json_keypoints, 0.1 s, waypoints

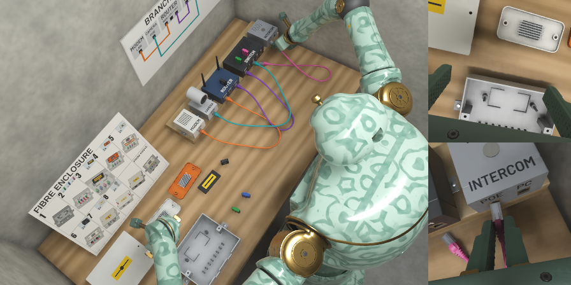R 563 -520 56, 57 -11 -81, -17 -98 1, 12. L 416 385 158, 27 0 -96, 0 -100 0, 110. Base. Camera 39 417 1303, 34 -30 -89, -81 -58 -11
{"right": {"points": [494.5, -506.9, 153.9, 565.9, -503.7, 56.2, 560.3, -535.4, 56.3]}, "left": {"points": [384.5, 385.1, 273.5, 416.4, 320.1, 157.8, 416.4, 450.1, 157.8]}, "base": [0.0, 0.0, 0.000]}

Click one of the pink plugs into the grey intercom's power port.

{"right": {"points": [494.6, -506.8, 153.0, 564.9, -508.3, 55.3, 561.7, -528.1, 55.3]}, "left": {"points": [384.4, 384.7, 273.4, 416.4, 319.7, 157.7, 416.4, 449.7, 157.8]}, "base": [0.0, -0.3, 0.000]}
